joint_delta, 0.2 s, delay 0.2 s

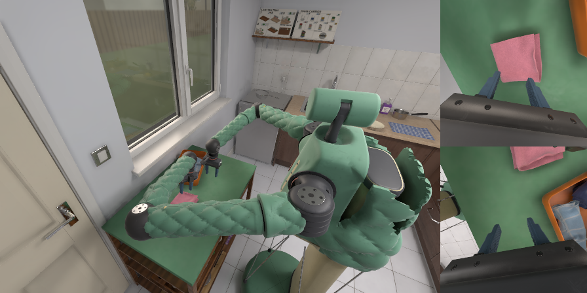R joints 79 45 -94 123 77 -80 -11, 609 -103 943, 0 8 -100, 100 0 0, 56. L joints 83 29 -101 106 75 -94 57, 698 66 911, 0 29 -96, -37 -89 -27, 56. Torso joints 752. Base. Camera 179 721 1824, 34 -74 -58, -90 -43 2

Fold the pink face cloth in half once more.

R468455525457496565501500 L468630544580507653095500 T499 B500500500
